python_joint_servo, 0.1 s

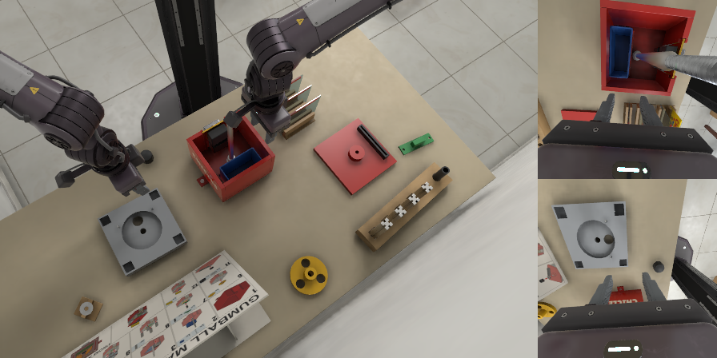R joints 99 40 -117 101 -63 9 37, 465 -157 931, -6 13 -99, -92 -40 0, 53. L joints 102 36 -117 117 -68 0 104, 394 132 943, 0 0 -100, -91 -42 0, 44. Torso joints 790. Base. Camera 816 9 1783, -34 13 -93, 18 98 7
right.servo_j([1.732, 0.697, -2.046, 1.759, -1.094, 0.166, 0.639])
right.gripper.move(0.053)
left.servo_j([1.778, 0.634, -2.034, 2.047, -1.192, -0.005, 1.812])
left.gripper.move(0.044)
torso.move(0.790)
base.move(0.000, 0.000, 0.000)

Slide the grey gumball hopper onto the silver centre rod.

right.servo_j([1.688, 0.777, -2.055, 1.647, -1.026, 0.297, 0.482])
right.gripper.move(0.047)
left.servo_j([1.794, 0.620, -2.084, 1.878, -1.149, 0.055, 1.662])
torso.move(0.787)
